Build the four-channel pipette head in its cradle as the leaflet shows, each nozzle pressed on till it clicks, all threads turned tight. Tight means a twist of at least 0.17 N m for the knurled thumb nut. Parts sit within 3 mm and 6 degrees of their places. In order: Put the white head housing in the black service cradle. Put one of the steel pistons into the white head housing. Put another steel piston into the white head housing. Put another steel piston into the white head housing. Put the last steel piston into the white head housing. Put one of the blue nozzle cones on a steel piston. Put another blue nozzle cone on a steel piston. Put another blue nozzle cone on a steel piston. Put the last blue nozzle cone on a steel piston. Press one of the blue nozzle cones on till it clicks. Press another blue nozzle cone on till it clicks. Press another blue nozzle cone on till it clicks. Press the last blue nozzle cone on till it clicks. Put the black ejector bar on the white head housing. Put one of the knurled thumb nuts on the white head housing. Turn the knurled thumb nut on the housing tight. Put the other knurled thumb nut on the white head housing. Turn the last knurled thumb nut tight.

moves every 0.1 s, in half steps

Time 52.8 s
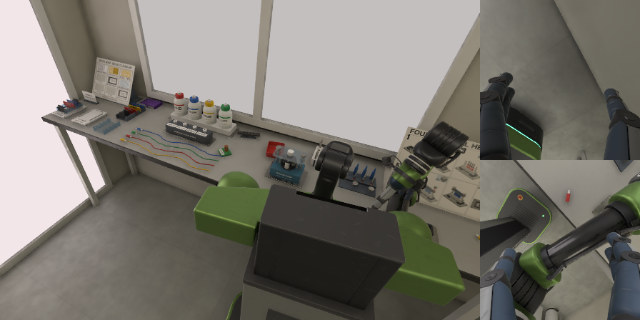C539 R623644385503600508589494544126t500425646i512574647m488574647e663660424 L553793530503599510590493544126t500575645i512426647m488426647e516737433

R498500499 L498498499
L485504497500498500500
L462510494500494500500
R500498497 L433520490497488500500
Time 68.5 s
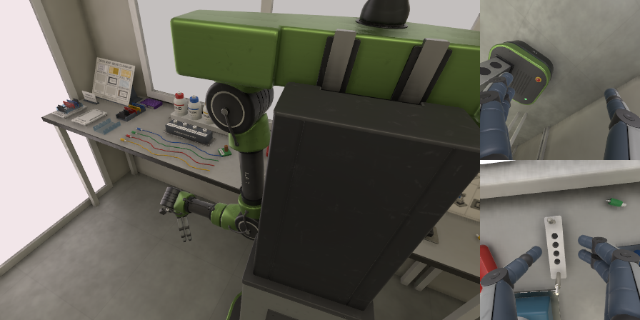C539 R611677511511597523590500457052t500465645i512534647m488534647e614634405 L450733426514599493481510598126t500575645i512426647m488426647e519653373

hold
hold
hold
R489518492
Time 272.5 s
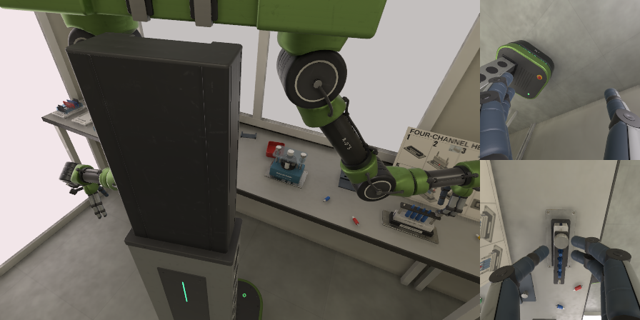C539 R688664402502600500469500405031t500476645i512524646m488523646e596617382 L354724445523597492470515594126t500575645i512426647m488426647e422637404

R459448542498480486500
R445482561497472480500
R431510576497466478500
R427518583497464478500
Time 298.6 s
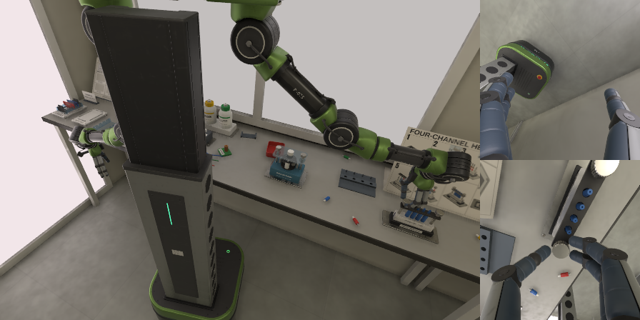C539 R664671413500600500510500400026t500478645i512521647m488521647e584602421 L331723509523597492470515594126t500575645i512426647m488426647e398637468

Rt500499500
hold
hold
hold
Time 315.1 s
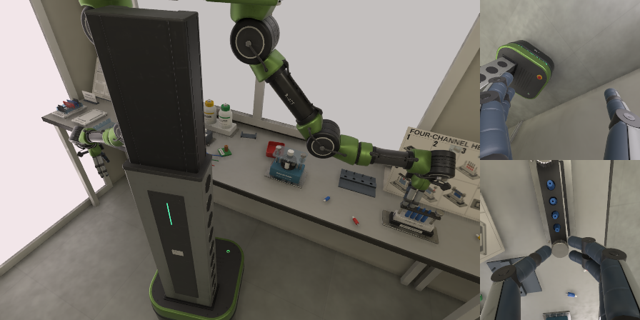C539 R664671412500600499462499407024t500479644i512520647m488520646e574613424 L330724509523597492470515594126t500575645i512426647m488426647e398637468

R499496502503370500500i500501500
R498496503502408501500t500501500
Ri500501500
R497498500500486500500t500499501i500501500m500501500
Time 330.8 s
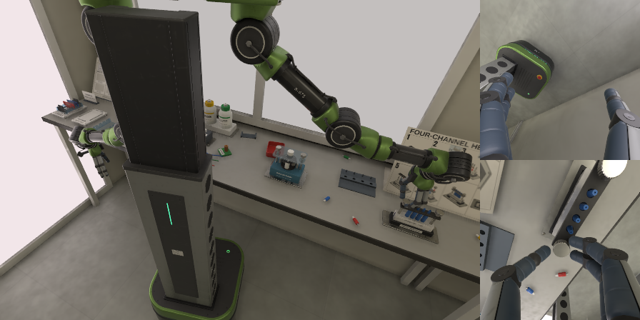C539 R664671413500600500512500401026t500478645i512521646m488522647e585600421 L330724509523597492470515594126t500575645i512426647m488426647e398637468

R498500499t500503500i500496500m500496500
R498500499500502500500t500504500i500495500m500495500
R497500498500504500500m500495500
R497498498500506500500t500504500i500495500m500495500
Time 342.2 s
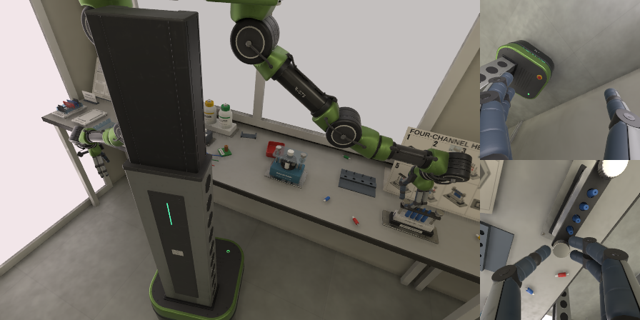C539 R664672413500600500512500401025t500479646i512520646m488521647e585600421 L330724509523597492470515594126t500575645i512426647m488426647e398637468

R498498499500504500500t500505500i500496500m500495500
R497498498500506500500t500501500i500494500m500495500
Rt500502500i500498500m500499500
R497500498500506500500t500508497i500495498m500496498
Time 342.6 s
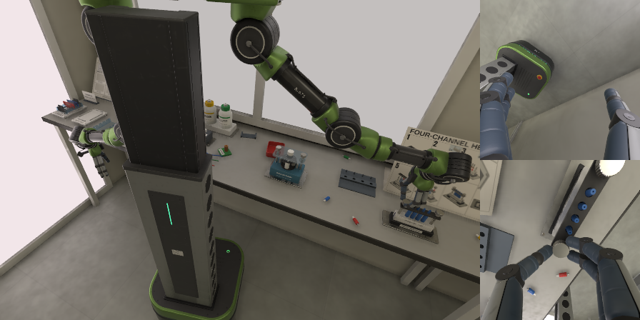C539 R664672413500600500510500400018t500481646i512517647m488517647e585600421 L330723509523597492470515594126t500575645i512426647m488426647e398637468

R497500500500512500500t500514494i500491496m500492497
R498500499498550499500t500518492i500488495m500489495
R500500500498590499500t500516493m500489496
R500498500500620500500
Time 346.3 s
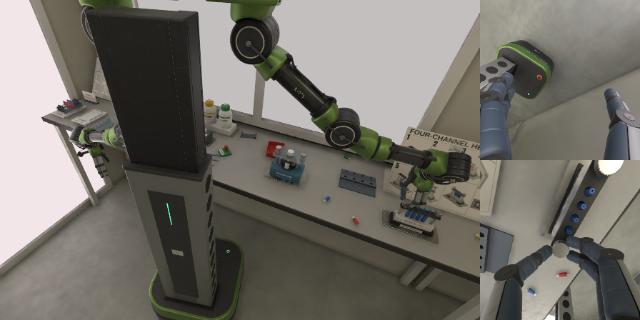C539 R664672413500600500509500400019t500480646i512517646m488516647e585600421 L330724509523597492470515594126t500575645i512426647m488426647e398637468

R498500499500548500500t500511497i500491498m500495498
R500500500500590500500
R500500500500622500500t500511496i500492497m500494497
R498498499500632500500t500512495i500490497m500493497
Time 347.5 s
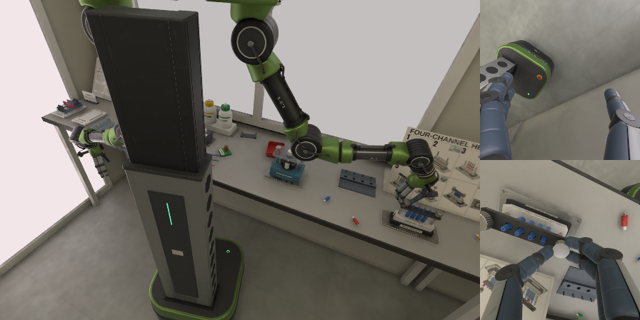C539 R664672412500600500400500498015t500483645i512516646m488515646e563622432 L330724509523597492470515594126t500575645i512426647m488426647e398637468

R498498499
R498498499500500500500t500511496i500490496m500493497
R498498499500498500500t500504499i500496499m500497499
R498496499500490500500t500499500i500501500m500501500
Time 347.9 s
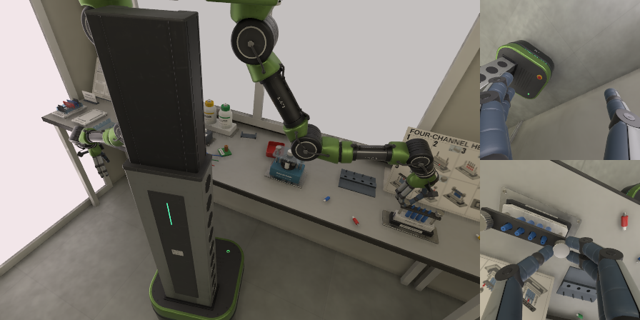C539 R664672412500600500400500497016t500482645i512516647m488516646e563622432 L330724509523597492470515594126t500575645i512426647m488426647e398637468

R497498500500450500500t500498500i500502500m500502500
R497498500499408502500t500497500i500503500m500503500
R497498500500376500500m500503500
R499496502501366498500i500502500
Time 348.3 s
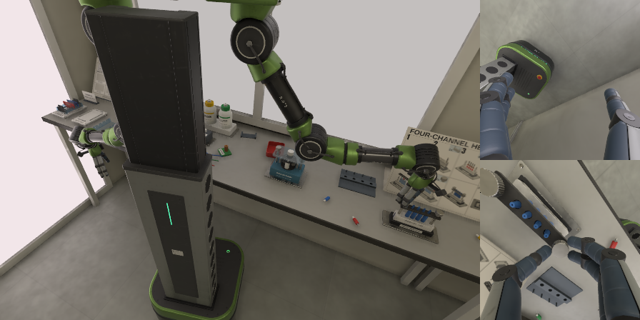C539 R664672413499600499416499446023t500479645i512519647m488519646e566620429 L330724509523597492470515594126t500575645i512426647m488426647e398637468

R498498499503364500500
R497496500503364500500
R498496499503362500500i500502500m500501500
R497496500501370498500t500499500
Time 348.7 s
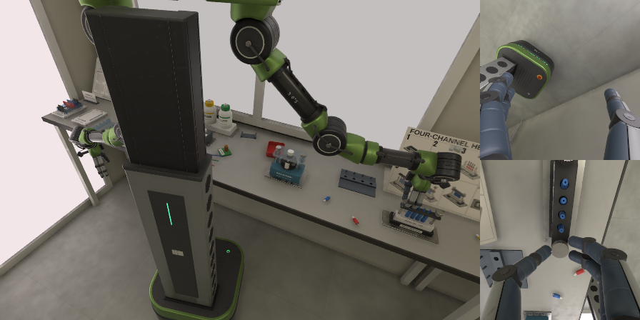C539 R664672412500600499482499402024t500479645i512521647m488520646e577609423 L330724509523597492470515594126t500575645i512426647m488426647e398637468

R499496502503408500500m500501500
hold
Rm500501500
hold
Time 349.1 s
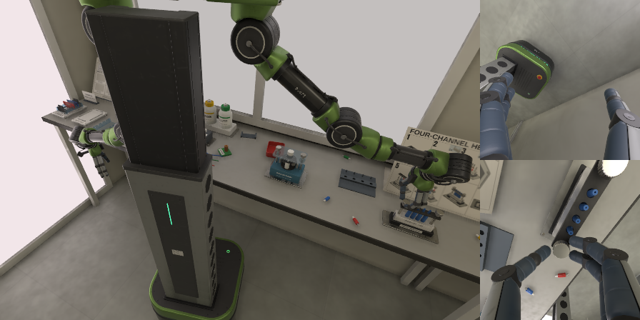C539 R664672413500600500512500401026t500478645i512522647m488521646e585600421 L331724509523597492470515594126t500575645i512426647m488426647e398637468

Rt500499500
Rt500504500i500496500m500497500
R498498499498502499500i500495500m500496500
R498498499498504499500t500504500i500495500
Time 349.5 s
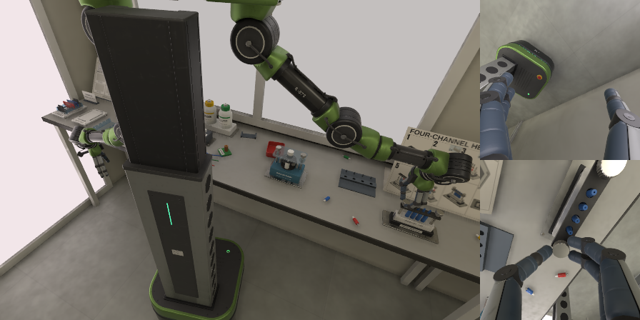C539 R664672413500600500512500401020t500481645i512518647m488518646e585599421 L330723509523597492470515594126t500575645i512426647m488426647e398637468

R497500500500506500500t500504500i500495500m500496500
R497500500500506500500t500499500i500495500m500496500
R497500500500506500500t500502499i500498499m500499500
R497500500500512500500t500508497i500493497m500495498
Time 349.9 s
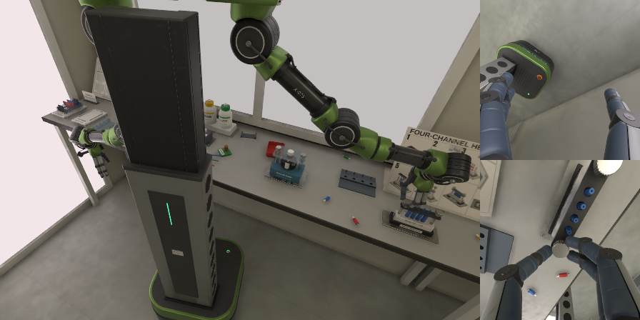C539 R664672413500600500508500400018t500481645i512516647m488517647e585601421 L330724509523597492470515594126t500575645i512426647m488426647e398637468

R498500499500544500500t500515494i500490495m500491496
R498500499500582500500t500511496i500492497m500493497
R498498499500610500500
R498498499500620500500t500512496i500491497m500492498
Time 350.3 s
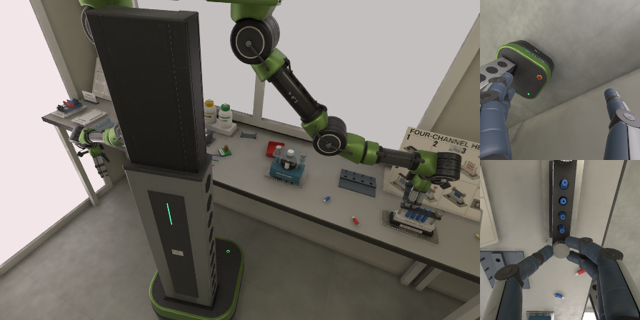C539 R664672412499600499461499408016t500483645i512516646m488516646e577609423 L330724509523597492470515594126t500575645i512426647m488426647e398637468

R498498499501622498500t500513495i500489496m500491497
R500498500500622497500t500515494i500488495m500490496
R500498500498624499500i500488496
R498498499498616499500
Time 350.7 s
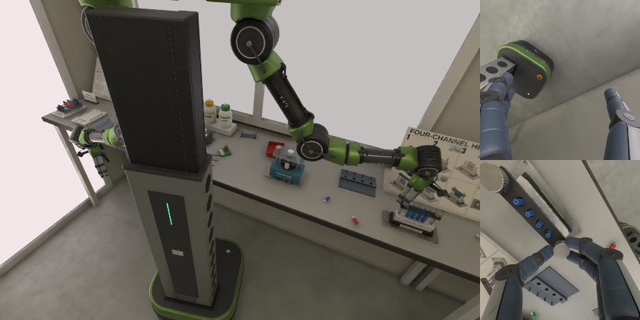C539 R664672412499600500409499458015t500483644i512516646m488516646e567619428 L330724509523597492470515594126t500575645i512426647m488426647e398637468

R500498500500582497500
R500498500500542497500
hold
hold
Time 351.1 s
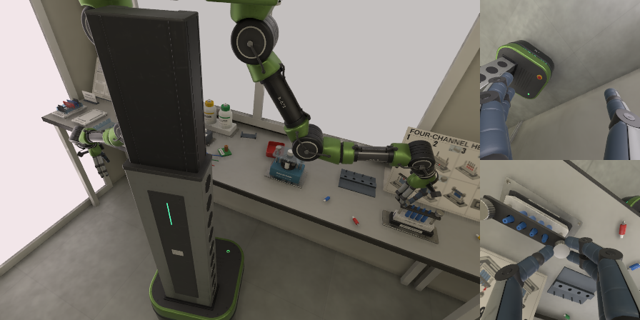C539 R665672412500600500401500484015t500483644i512516646m488516646e564622431 L330724509523597492470515594126t500575645i512426647m488426647e398637468

hold
R497496498500498500500t500511496i500491497m500492497
R497496498500490500500t500504499i500497499m500497499
R497496498500454500500t500499500i500501500m500501500
R497498500500416500500t500498500i500502500m500502500
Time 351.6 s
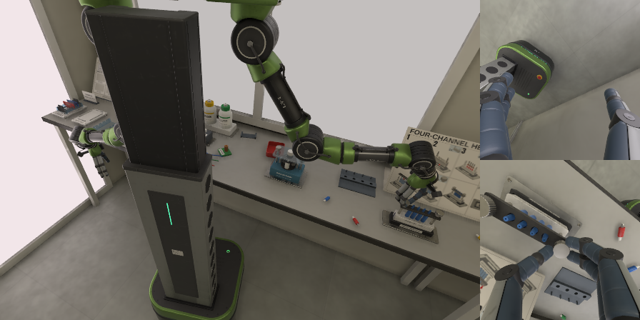C539 R664672412499600500403499475017t500482645i512517647m488516646e564621430 L330724509523597492470515594126t500575645i512426647m488426647e398637468

R497498500500388500500t500497500i500503500m500503500
R497498500500378500500
R497496500501376498500
R497496500503376500500
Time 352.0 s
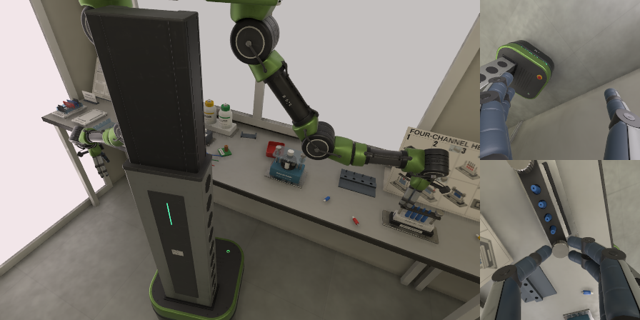C539 R664672413499600499442499419023t500479645i512519647m488519646e572615425 L330724509523597492470515594126t500575645i512426647m488426647e398637468

R497498500503376500500i500501500
R499496502502382501500
R499496502503416500500
Ri500501500m500501500
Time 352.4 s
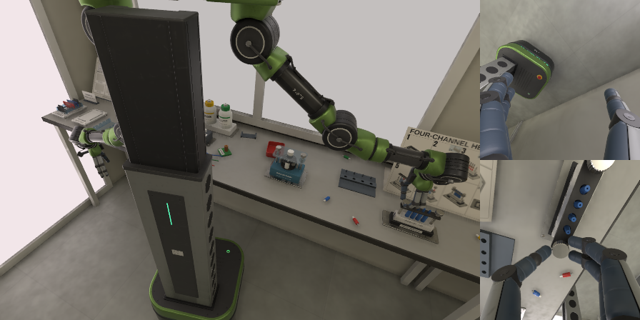C539 R664672413500600500507500400023t500479645i512520647m488519646e584601421 L331723509523597492470515594126t500575645i512426647m488426647e398637468

R496498499500488500500t500499500m500502500
Ri500501500
Ri500501500m500501501
Rt500503501i500496500m500497501
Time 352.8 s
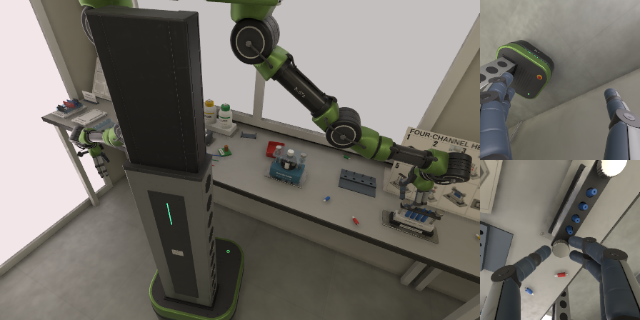C539 R664672413500600500512500401025t500478645i512521647m488521646e585600421 L330724509523597492470515594126t500575645i512426647m488426647e398637468

Ri500495500
R498500499500502500500t500504500i500495500m500495500
R498500499500504500500t500505500i500495500m500494500
Rt500501500i500499500m500494500
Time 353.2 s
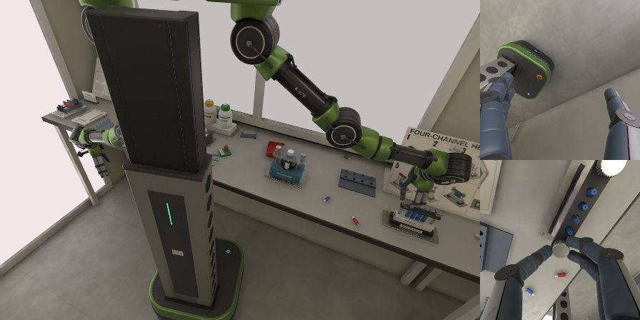C539 R664672413500600500511500401018t500481646i512517647m488517647e585600421 L331723509523597492470515594126t500575645i512426647m488426647e398637468

R497500500500504500500t500502499i500498499m500499499
R497502500500504500500t500515493i500488495m500489495
R497502500500506500500t500529485i500478490m500479490
R498500499500508500500t500536477i500471485m500471485
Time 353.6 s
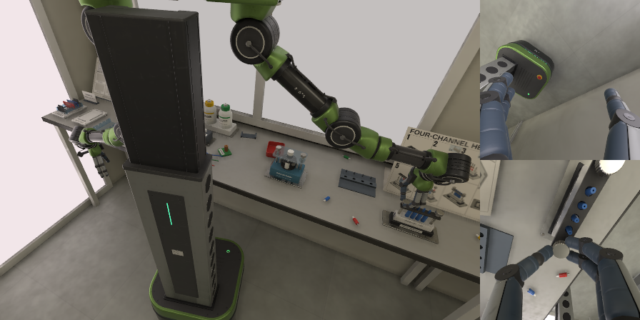C539 R664672413500600500509500400015t500483645i512515646m488515646e585600421 L331724509523597492470515594126t500575645i512426647m488426647e398637468

R498498499501526498500t500534479m500472486
R498498499501544498500
R500498500501558498500t500532481
R500498500500562500500
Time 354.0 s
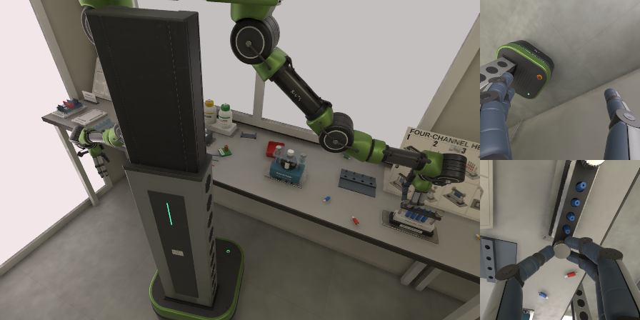C539 R664672413500600500487500401013t500485644i512515646m488515646e580606422 L330723509523597492470515594126t500575645i512426647m488426647e398637468

R500498500500564500500
R498498499500566500500
R498498499501566498500
R498498499501562498500
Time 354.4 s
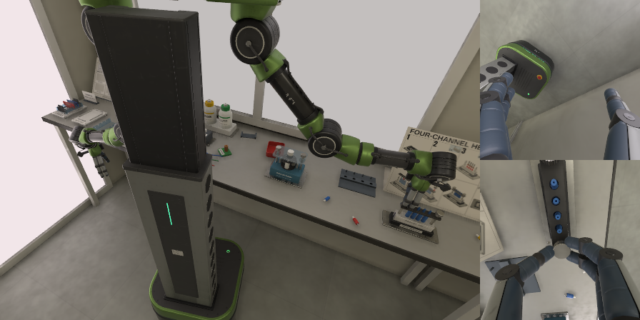C539 R664672412500600500451499413013t500485644i512515646m488515646e574613424 L330724509523597492470515594126t500575645i512426647m488426647e398637468

R497498500501542498500
R497498500500522500500
hold
hold
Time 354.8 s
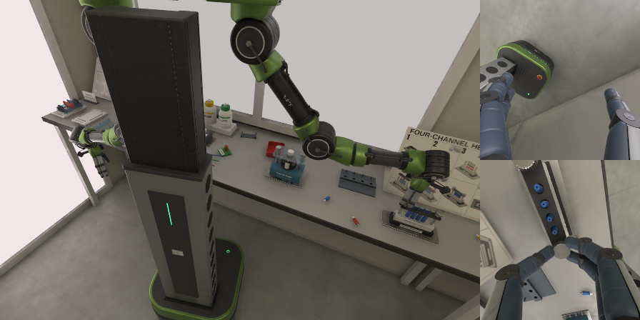C539 R664672412500600500436500423013t500485644i512515646m488515646e571615426 L331723509523597492470515594126t500575645i512426647m488426647e398637468

hold
hold
R498498499500522500500m500471485
R498498499500538500500
R497498500501536498500
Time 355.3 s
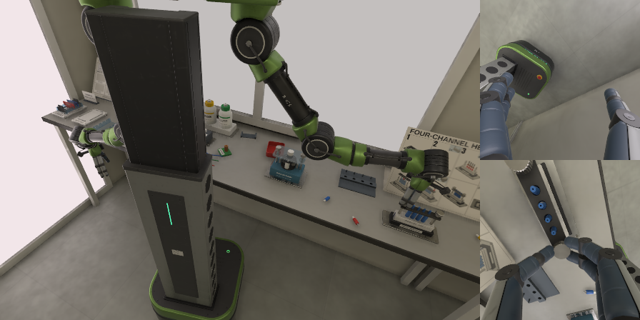C539 R664672412499600500429499429013t500485644i512514646m488515646e570616426 L331723509523597492470515594126t500575645i512426647m488426647e398637468

hold
hold
R498498499500504500500
hold
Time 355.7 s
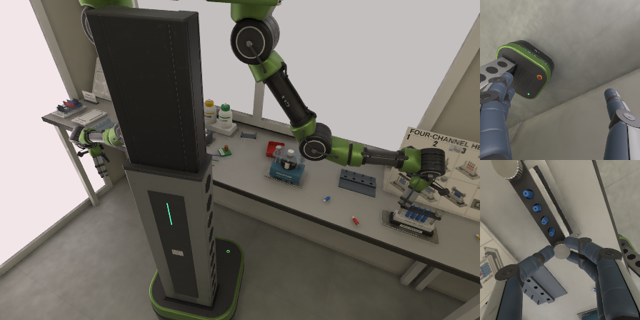C539 R664672412500600500424500435013t500485644i512514646m488515646e569617427 L331723509523597492470515594126t500575645i512426647m488426647e398637468

hold
Rt500525487i500479490m500477489
Rt500509496i500492497m500492497
Rt500499500i500501500m500501500
Rt500498500i500502500m500502500
Rt500498500i500504500m500503500
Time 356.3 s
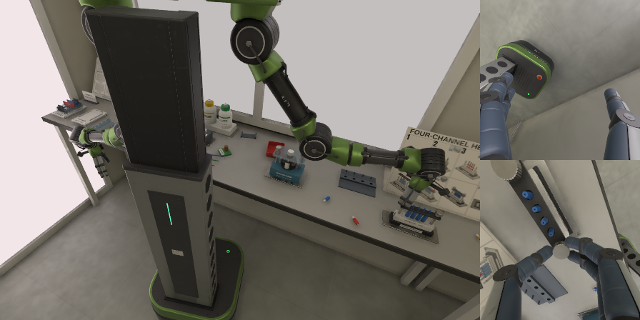C539 R665672412500600500423500436018t500481644i512516646m488517646e569617427 L330724509523597492470515594126t500575645i512426647m488426647e398637468

R496498499t500497500i500504500m500504500
Rt500495500i500507500m500506500
Rt500493501
Rt500496501m500503500
